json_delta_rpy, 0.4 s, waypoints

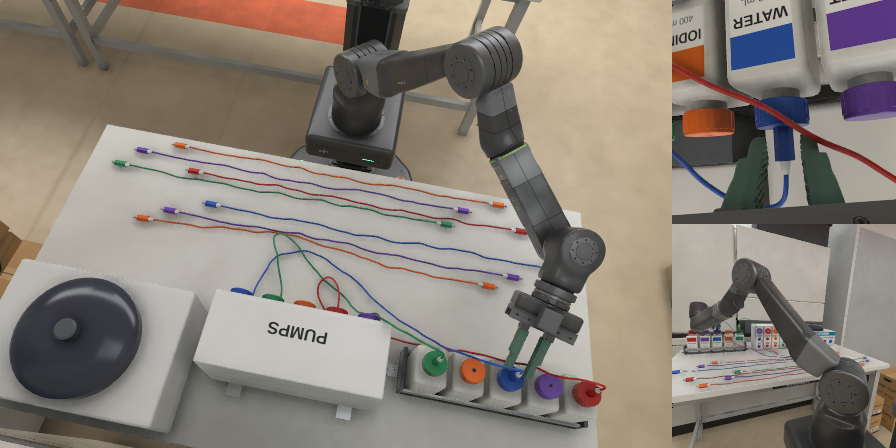R 745 390 161, 85 -22 -47, 25 97 0, 24. Base. Camera 967 61 972, -46 -4 -89, -20 98 6

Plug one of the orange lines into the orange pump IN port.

{"arm": {"position": {"x": -86.5, "y": -6.5, "z": 24.4}, "rotation": {"roll": 3.1, "pitch": 9.9, "yaw": -14.3}}, "base": {"forward": 0.1, "left": 0.0, "turn_left": 0.0}}
